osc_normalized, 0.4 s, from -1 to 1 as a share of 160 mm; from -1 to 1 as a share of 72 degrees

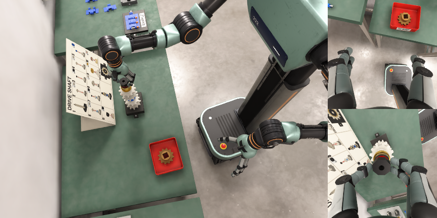R 641 -184 266, 0 1 -100, -87 50 0, 39, tips 0 -31 145, 12 25 146, -12 24 147. L 330 280 203, 50 0 -87, 0 -100 0, 126, tips 0 75 145, 12 -74 147, -12 -74 147. Base. Camera 578 391 1155, -7 -39 -92, -94 32 -7

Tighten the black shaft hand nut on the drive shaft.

[0.001, 0.002, -0.001, -0.001, 0.000, -0.422, 0.71, 0.000, 0.132, -0.037, 0.000, -0.075, -0.021, 0.000, -0.079, -0.026, 0.000, 0.000, 0.000, 0.000, 0.000, 0.000, -1.00, 0.000, 0.000, 0.000, 0.000, 0.000, 0.000, 0.000, 0.000, 0.000, 0.000, 0.000, 0.000]
